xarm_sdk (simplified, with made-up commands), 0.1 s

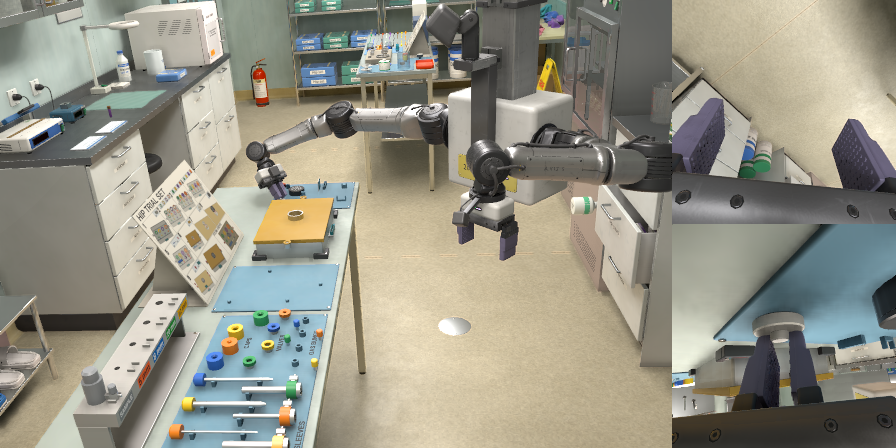R 346 -699 31, -1 64 -77, -100 -1 0, 13. L 525 358 264, 0 0 -100, 0 -100 0, 94. Base. Camera 1450 1110 864, -54 -73 -42, -78 62 -8
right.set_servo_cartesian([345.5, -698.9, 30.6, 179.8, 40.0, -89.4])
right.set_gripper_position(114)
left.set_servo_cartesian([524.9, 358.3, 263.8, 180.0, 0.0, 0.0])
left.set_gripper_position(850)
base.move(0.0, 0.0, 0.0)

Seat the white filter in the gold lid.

right.set_servo_cartesian([345.5, -698.9, 40.6, 179.8, 39.9, -89.4])
right.set_gripper_position(2)
base.move(0.1, 0.1, 0.0)
